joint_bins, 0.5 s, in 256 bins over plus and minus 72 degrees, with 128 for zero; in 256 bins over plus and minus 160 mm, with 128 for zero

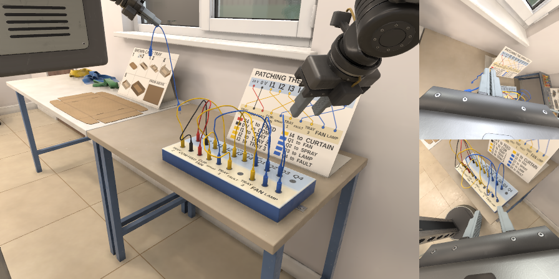R joints 91 88 -102 126 -44 9 68, 411 -369 1047, 32 56 -76, 86 -50 0, 36. L joints 105 71 -104 111 -35 -4 -47, 609 358 1170, 69 -42 -59, -15 -88 45, 2. Torso joints 830. Base. Camera -83 -600 1208, 66 64 -40, 70 -71 1

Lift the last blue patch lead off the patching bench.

128 128 128 128 128 128 128 83 128 128 128 128 128 128 128 1 128 128 128 128
